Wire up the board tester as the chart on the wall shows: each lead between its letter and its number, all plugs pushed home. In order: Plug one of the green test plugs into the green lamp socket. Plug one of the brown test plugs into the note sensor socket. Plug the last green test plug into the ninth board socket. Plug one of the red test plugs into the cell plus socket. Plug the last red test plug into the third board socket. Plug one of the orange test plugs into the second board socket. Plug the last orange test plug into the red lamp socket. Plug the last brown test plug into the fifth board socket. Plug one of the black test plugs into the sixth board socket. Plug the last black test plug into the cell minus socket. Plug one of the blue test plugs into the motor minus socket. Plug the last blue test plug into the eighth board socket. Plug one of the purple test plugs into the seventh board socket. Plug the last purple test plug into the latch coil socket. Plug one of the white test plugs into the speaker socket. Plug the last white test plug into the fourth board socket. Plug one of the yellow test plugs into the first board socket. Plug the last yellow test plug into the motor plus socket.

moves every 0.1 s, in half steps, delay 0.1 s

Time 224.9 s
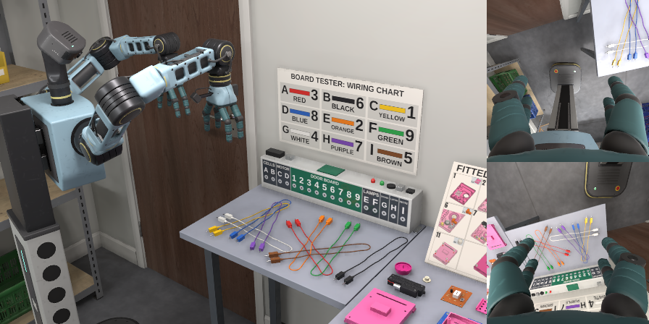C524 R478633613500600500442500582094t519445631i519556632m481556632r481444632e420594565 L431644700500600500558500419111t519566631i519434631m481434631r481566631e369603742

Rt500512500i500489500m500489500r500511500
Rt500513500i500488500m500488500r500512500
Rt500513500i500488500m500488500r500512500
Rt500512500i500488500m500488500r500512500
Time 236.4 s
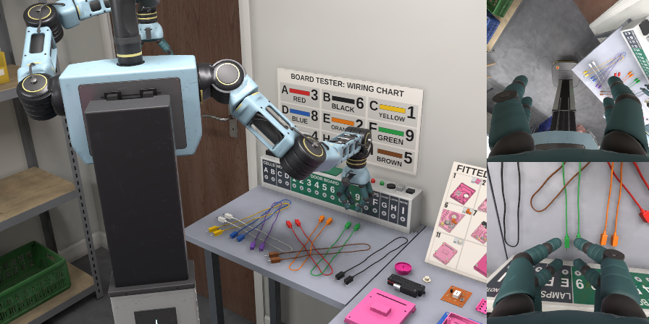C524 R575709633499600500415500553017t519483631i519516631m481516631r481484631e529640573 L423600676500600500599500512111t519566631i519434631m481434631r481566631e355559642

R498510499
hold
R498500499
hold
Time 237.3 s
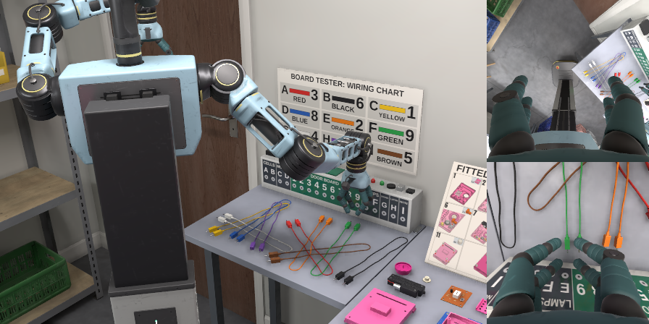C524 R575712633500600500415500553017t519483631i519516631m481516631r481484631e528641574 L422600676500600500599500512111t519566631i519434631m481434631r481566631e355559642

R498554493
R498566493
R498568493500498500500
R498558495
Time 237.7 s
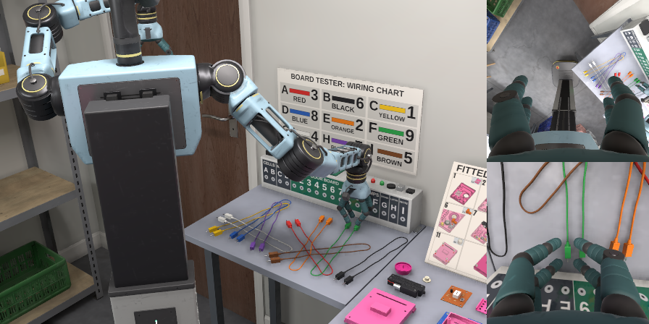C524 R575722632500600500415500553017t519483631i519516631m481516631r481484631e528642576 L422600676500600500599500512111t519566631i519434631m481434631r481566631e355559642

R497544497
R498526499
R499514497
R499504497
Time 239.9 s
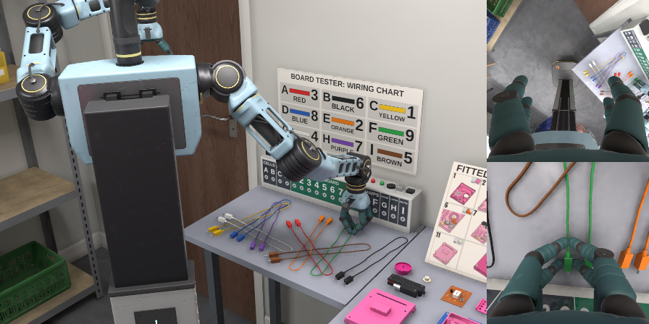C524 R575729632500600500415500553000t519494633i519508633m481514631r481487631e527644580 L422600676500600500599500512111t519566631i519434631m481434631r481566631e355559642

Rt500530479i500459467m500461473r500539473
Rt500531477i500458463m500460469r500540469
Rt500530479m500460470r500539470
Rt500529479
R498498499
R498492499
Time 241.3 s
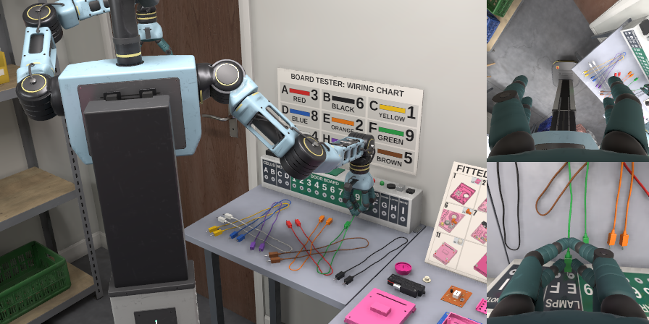C524 R578711632500600500418500558000t519497631i519506632m481511631r481490631e529640574 L422600676500600500599500512111t519566631i519434631m481434631r481566631e355559642

R530514499500516500500
R519534501
R512544502
R504538501
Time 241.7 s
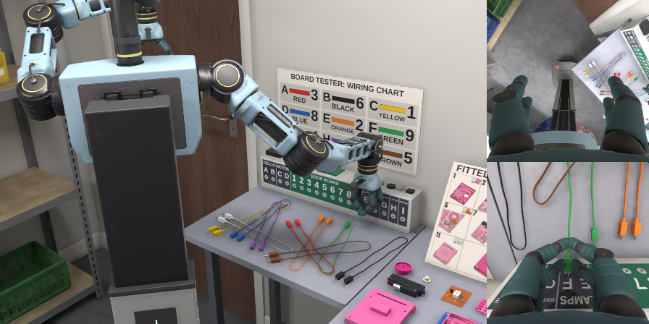C524 R583714632500600500423499564000t519497631i519506632m481511631r481490631e531640578 L422600676500600500599500512111t519566631i519434631m481434631r481566631e355559642

R502526501
hold
hold
hold
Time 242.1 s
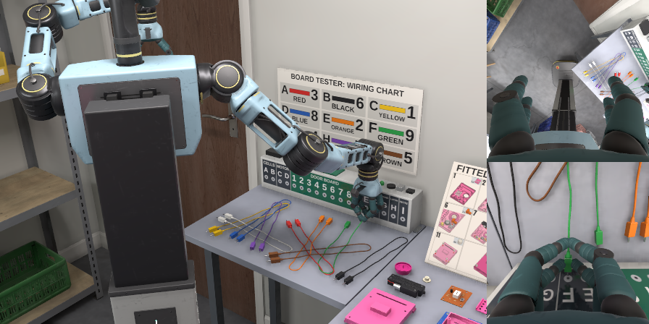C524 R584719633500600500423500564000t519497631i519506632m481511631r481490631e531641581 L422600676500600500599500512111t519566631i519434631m481434631r481566631e355559642

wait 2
R501500503
R504500506498498499500
R507500509
R507498509
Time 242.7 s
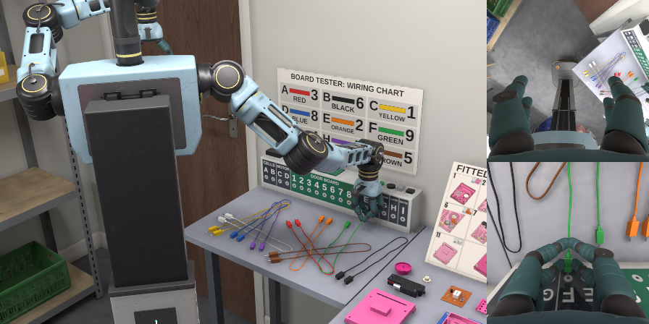C524 R585719633500600500423500564000t519497631i519506632m481511631r481490631e531641582 L422600676500600500599500512111t519566631i519434631m481434631r481566631e355559642

R505498508
R507496509
R509496510
R511496511
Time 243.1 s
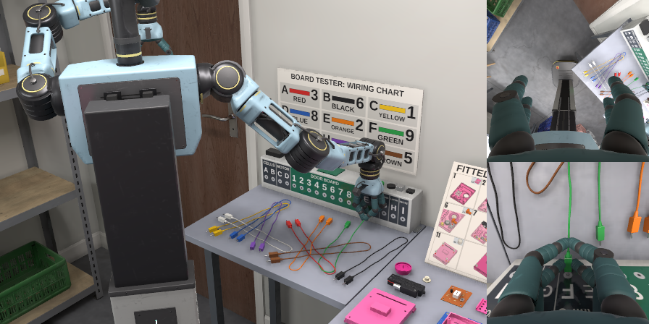C524 R586719635500600499423500564000t519497631i519506632m481511631r481490631e532640585 L422600676500600500599500512111t519566631i519434631m481434631r481566631e355559642

R512498513
R513500516
R514498518
R516496519
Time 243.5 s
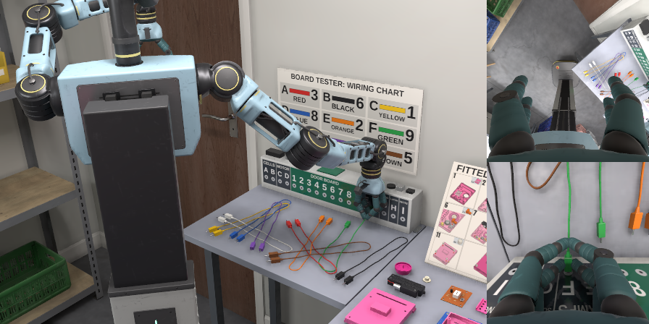C524 R587719636500600499423500564000t519497631i519506632m481511631r481490630e534640588 L422600676500600500599500512111t519566631i519434631m481434631r481566631e355559642

R515498516
hold
hold
hold
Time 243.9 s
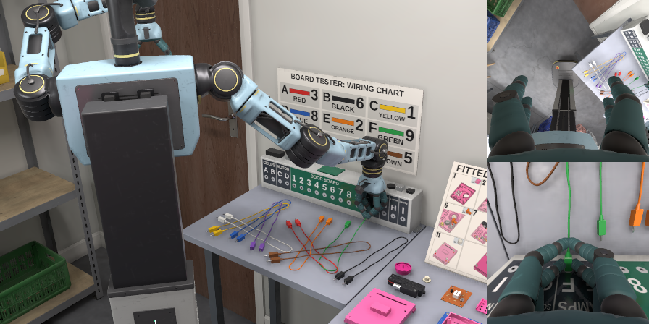C524 R588719637499600499423500564000t519497631i519506632m481511631r481490630e534640591 L421600675500600500599500512111t519566631i519434631m481434631r481566631e355559642

hold
Re488516515
Re469536531
Re451552550
Re445552567
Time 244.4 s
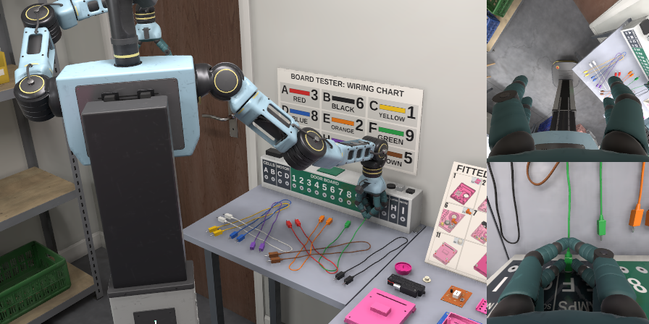C524 R588719637499600499423500563000t519497631i519506632m481511631r481490630e532642592 L422600675500600500599500512111t519566631i519434631m481434631r481566631e355560642

Re447544578
Re450530588
Re456518594
Re462504599
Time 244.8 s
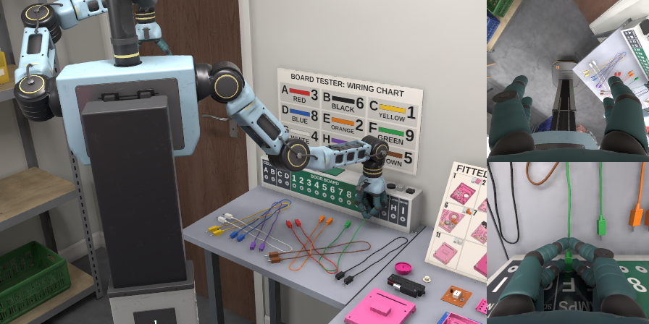C524 R588718637499600500423499563000t519497631i519506632m481511631r481490630e523650603 L422600675500600500599500512111t519566631i519434631m481434631r481566631e355559642

Re470492602
R509500510t499527481i500460467m500462472r500537472e479484590
R506500507t499515490i500474482m500474485r500525485e484486560
R503500503t500496498i500497495m500494497r500505497e489494528
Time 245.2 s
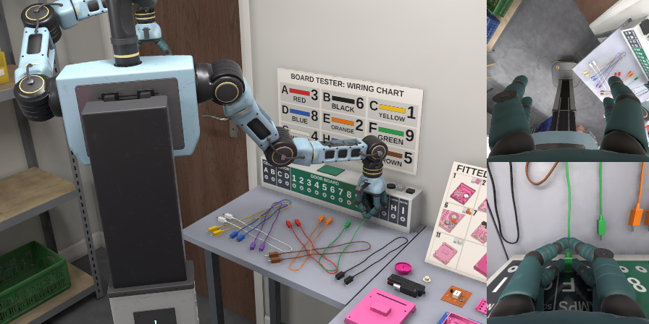C524 R588718637499600500423499563000t519497631i519506632m481511631r481490630e516651618 L422600675500600500599500512111t519566631i519434631m481434631r481566631e355559642

R500500500t500487500i500510499m500505500r500494501e490502509
R499500497t500487501i500511500m500506501r500493501
R494500493t500491501i500510501m500505500
R491494490
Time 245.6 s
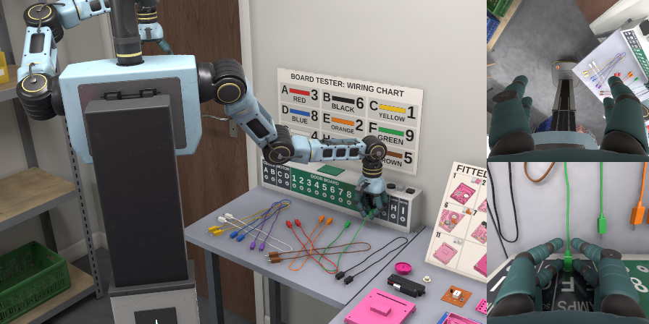C524 R589719638500600500423500563013t519484631i519514631m481516631r481485631e514650622 L423601677500600499599500512111t519566631i519434631m481434631r481566631e355559642

R491486490i500502500m500501500r500499500
R493476491t500501500
R494464493500502500500m500499500r500501500
R489460494500508500500
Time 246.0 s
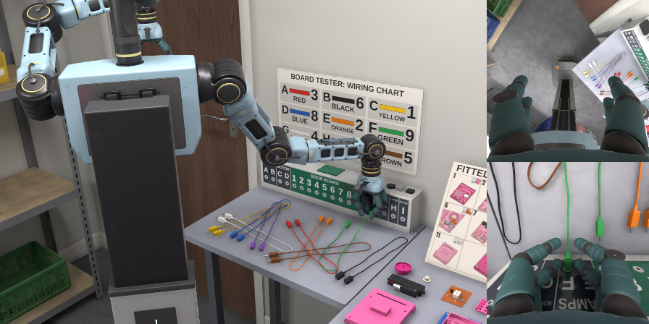C524 R587716637501600500423501563017t519483631i519517631m481517631r481483631e513651622 L422600676500600500599500512111t519566631i519434631m481434631r481566631e355559642

R479466492500522500500
R464480488499540502500
R447490482499560502500
R434496477499576502500e435510531
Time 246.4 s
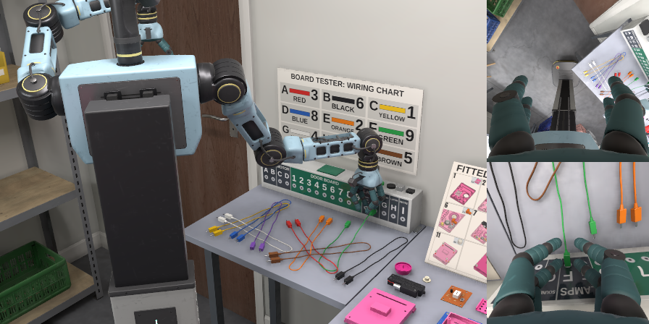C524 R584711635501600500433500574017t519484631i519517631m481517631r481484631e509653623 L422600676500600500599500512111t519566631i519434631m481434631r481566631e355559642

R428498475500586500500e428506537
R426498476500590500500
R426500476499590502500
R426500474499592502500
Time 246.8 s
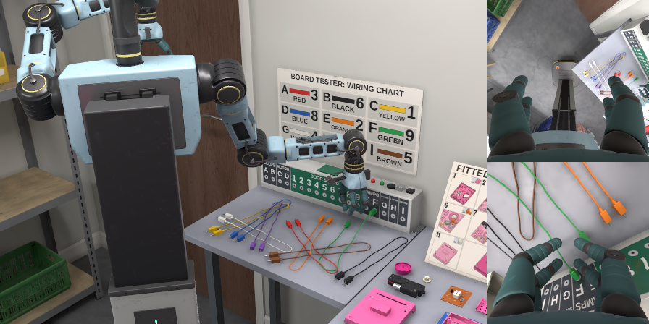C524 R572711632501600500477500597017t519484631i519517631m481517631r481484631e496654629 L422600676500600500599500512111t519566631i519434631m481434631r481566631e355559642

R428500475499592502500
R433500474499592502500e442478540
R435500475499592502500e448474540
R435500473499592502500e453472540
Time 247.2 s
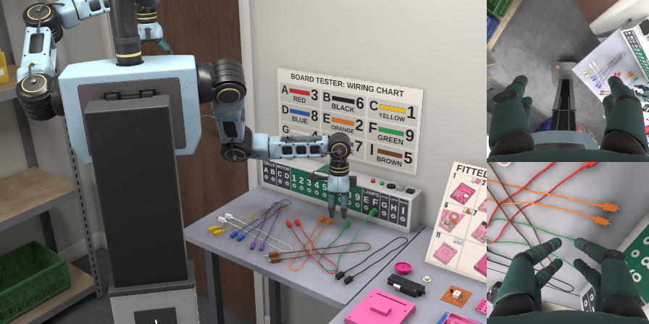C524 R560711628500600501531499595017t519484631i519517631m481517631r481484631e485653634 L422600676500600500599500512111t519566631i519434631m481434631r481566631e355559642

R435500473497592501500e454470536
R438500472497590501500e459468536
R440500471499590502500
R444498468499590502500
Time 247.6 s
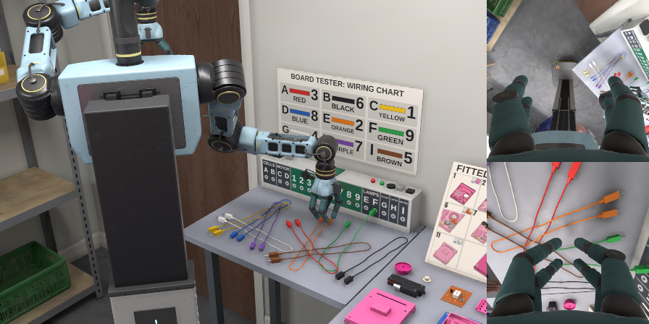C524 R550711623500600500576500566017t519484631i519517631m481517631r481484631e477648641 L422600676500600500599500512111t519566631i519434631m481434631r481566631e355559642

R444498466500592500500
R444498466498592499500
R443500464497592501500
R444500462499590502500
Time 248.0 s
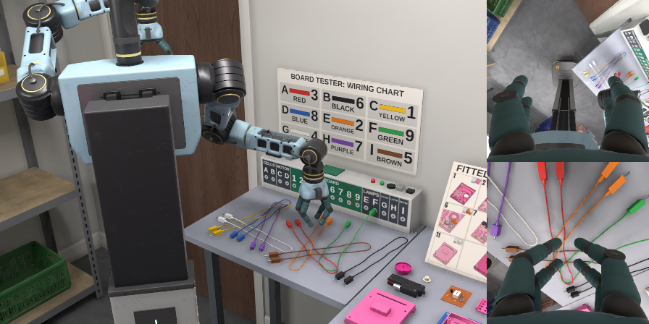C524 R540711618500600500599499516017t519484631i519517631m481517631r481484631e472642646 L422600676500600500599500512111t519566631i519434631m481434631r481566631e355559642

R443500459499590502500e497462531
R444498457500590500500e501460532
R444498455499590502500
R445498453499590502500
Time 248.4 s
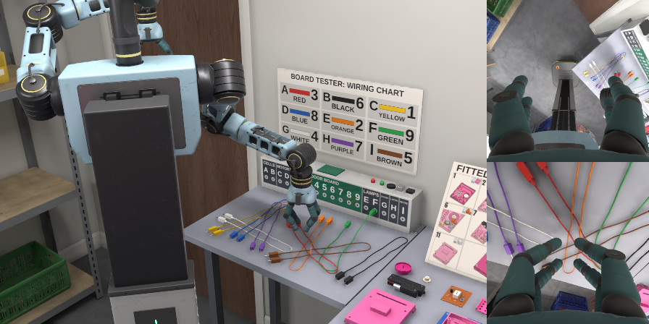C524 R531711611500600501593500463017t519484631i519517631m481517631r481484631e470636651 L422600676500600500599500512111t519566631i519434631m481434631r481566631e355559642

R443498453499590502500
R440498449497590501500
R438498449497590501500e507484511
R442500450500586500500e460518481
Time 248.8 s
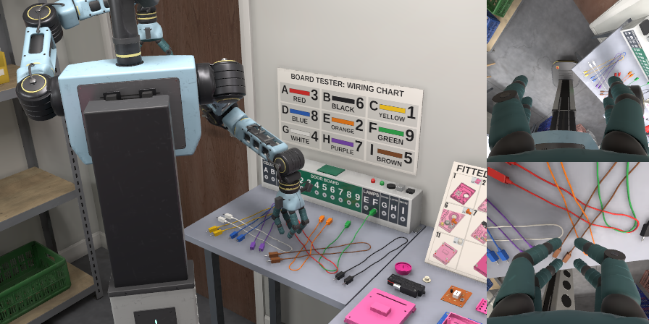C524 R521711603500600500561500420017t519484631i519517631m481517631r481484631e473630655 L422600676500600500599500512111t519566631i519434631m481434631r481566631e355559642

R446504456500576500500e420540452
R457506462500560500500e409546440
R469508475500540500500e432530453
R482506485500522500500e462516471
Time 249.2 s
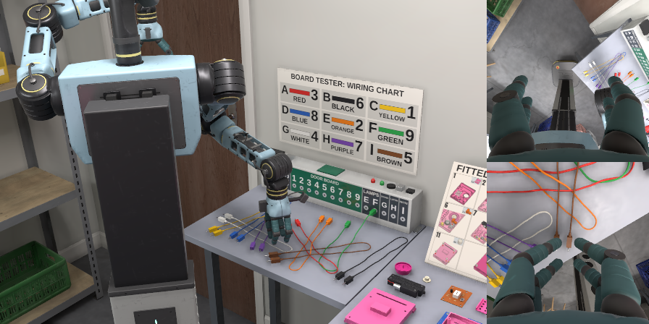C524 R513712596500600500521500402017t519484631i519517631m481517631r481484631e464635650 L422600676500600500599500512111t519566631i519434631m481434631r481566631e355559642

Re483506487
hold
hold
hold
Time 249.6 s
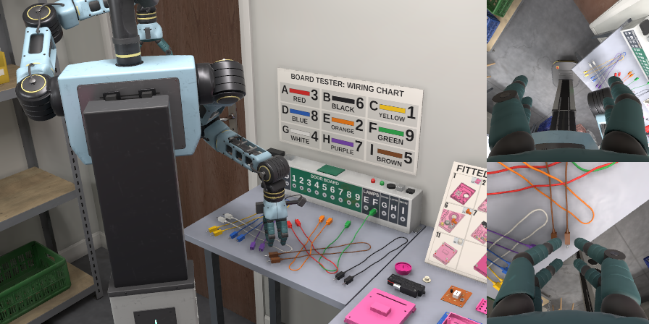C524 R511713595500600500515500401017t519484631i519517631m481517631r481484631e459637646 L422600676500600500599500512111t519566631i519434631m481434631r481566631e355559642

hold
R503508499
R509518499
R519536501
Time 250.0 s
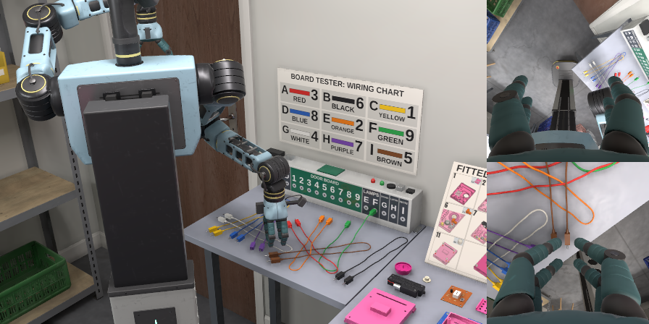C524 R511713595500600500515500401017t519484631i519517631m481517631r481484631e459637646 L422600676500600500599500512111t519566631i519434631m481434631r481566631e355559642

R525550503
R525562503500498500500
R519562501
R509554499
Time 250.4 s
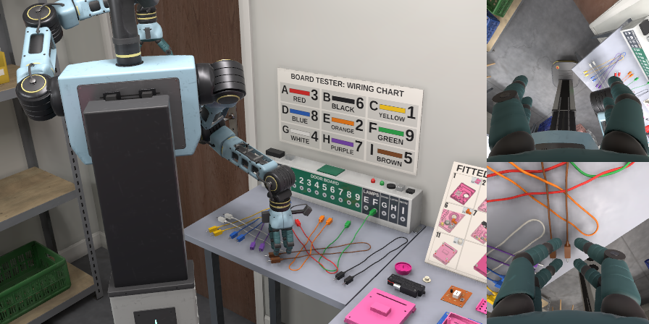C524 R515722596499600500516500401017t519484631i519517631m481517631r481484631e463641644 L422600676500600500599500512111t519566631i519434631m481434631r481566631e355559642

R503540499
R499526497
hold
hold
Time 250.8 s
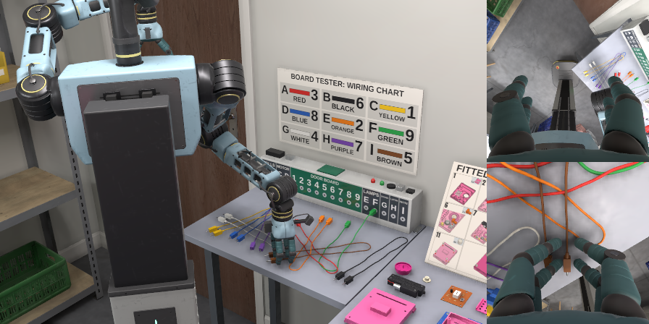C524 R516729596500600500516500401017t519484631i519517631m481517631r481484631e465643642 L422600676500600500599500512111t519566631i519434631m481434631r481566631e355559642

R498504499
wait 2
R498500499t500504500i500497501m500496500r500505500
R498498499m500495500
Rt500505500i500496500r500506499
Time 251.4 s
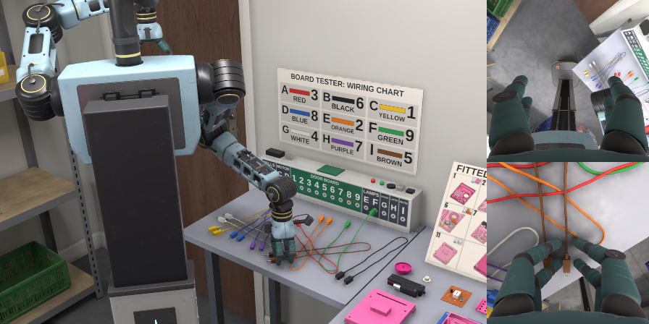C524 R516729595500600500516500401015t519485631i519516631m481516631r481484631e465643642 L422600676500600500599500512111t519566631i519434631m481434631r481566631e355559642

Rt500505500i500495500m500495500r500506500
Rt500505500i500494500m500501500r500501500
Rt500505500m500500499
Rt500505500i500493499m500500499
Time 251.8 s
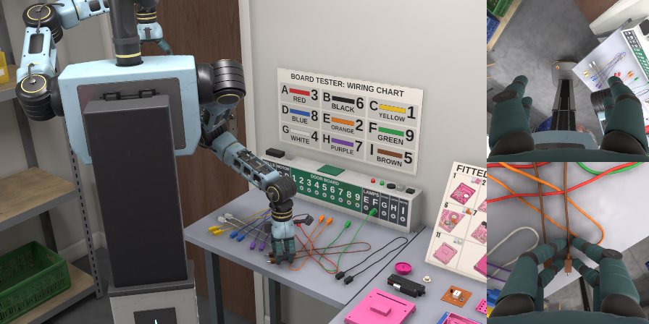C524 R516729595500600500516500401007t519491631i519514632m481513632r481488632e464643642 L422600676500600500599500512111t519566631i519434631m481434631r481566631e355559642

R499500502t500505500i500498499
Rt500505500
Rt500501500i500496499m500498500r500504499
Rt500510494i500479491m500481492r500520491
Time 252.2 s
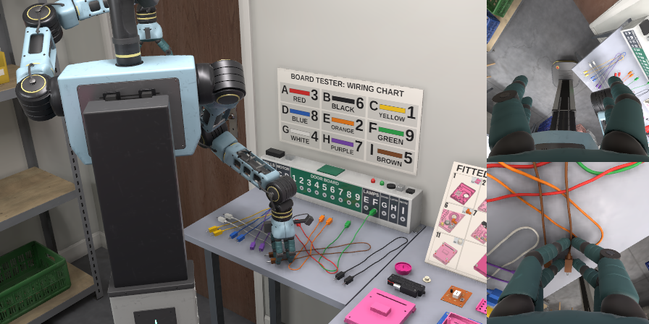C524 R516729595500600500516500401000t519497631i519513632m481514631r481488632e464643643 L422600676500600500599500512111t519566631i519434631m481434631r481566631e355559642

Rt500520486i500464478m500467480r500535478
Rt500527480i500457467m500459469r500541467
Rm500460470r500540468
Rt500525482i500460468
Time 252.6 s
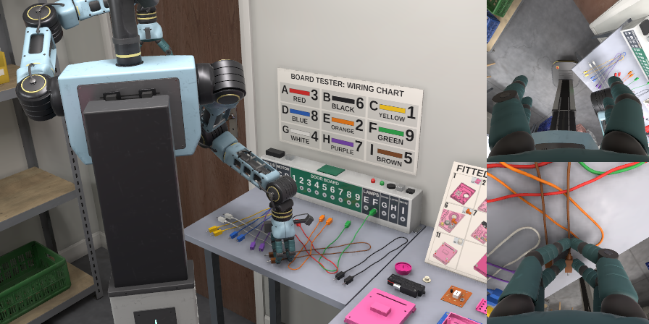C524 R516729596500600500516500401000t519498630i519509631m481512631r481491631e464643643 L422600676500600500599500512111t519566631i519434631m481434631r481566631e355559642

hold
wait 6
R499492497
R499482497
R499458497
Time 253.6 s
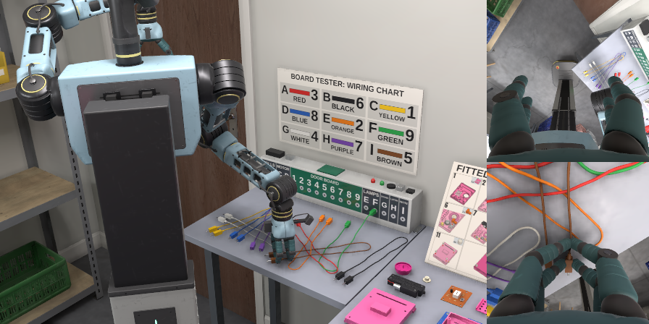C524 R516728596500600500516500401000t519499629i519508631m481512631r481491631e465643643 L422600676500600500599500512111t519566631i519434631m481434631r481566631e355559642

R502434501500498500500
R509416504500488500500
R519412507500476500500
R535430515502456501500
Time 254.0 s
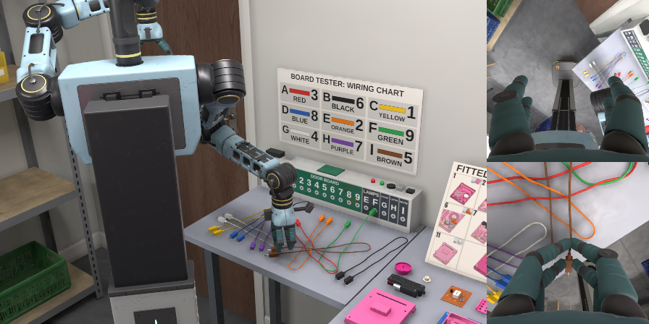C524 R517717596500600500520500402000t519499629i519508631m481512631r481491631e463641645 L422600676500600500599500512111t519566631i519434631m481434631r481566631e355559642

R547454522502440501500
R558478526501424503500
R564492529501416503500
R566498529502412501500
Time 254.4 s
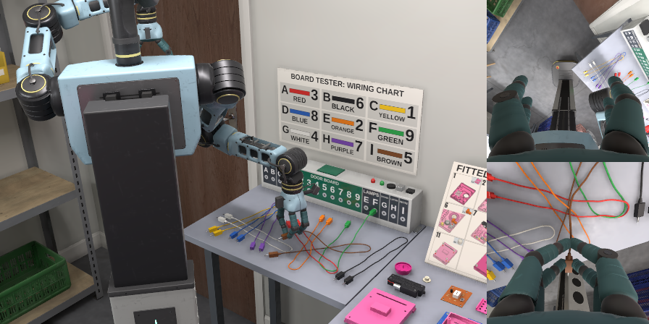C524 R525709600499600500553500415000t519499629i519508631m481512631r481491631e463642643 L422600676500600500599500512111t519566631i519434631m481434631r481566631e355559642

R564498529502412501500
R562498528502412501500
R561498525502412501500
R560500523504410501500
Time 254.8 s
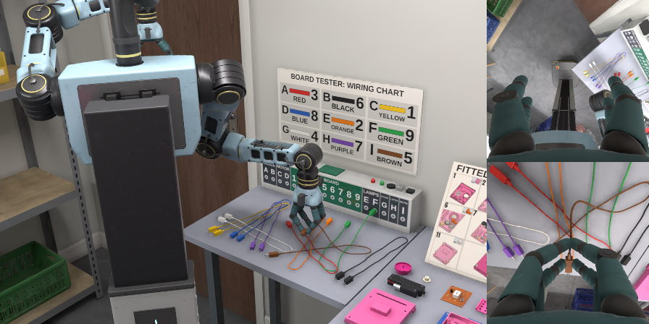C524 R537709606498600499589501454000t519499629i519508631m481512631r481491631e467649636 L422600676500600500599500512111t519566631i519434631m481434631r481566631e355559642

R560500523504410501500
R561500521503412499500
R559498518503412499500
R559498514503412499500
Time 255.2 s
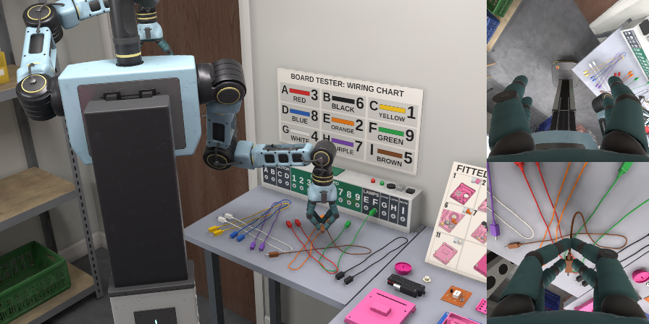C524 R547709610497600499600503505000t519499629i519508631m481512631r481491631e473655628 L422600676500600500599500512111t519566631i519434631m481434631r481566631e355559642

R559498514502412501500
R562498511502412501500
R562498511500412500500
R563498509500412500500e559510458
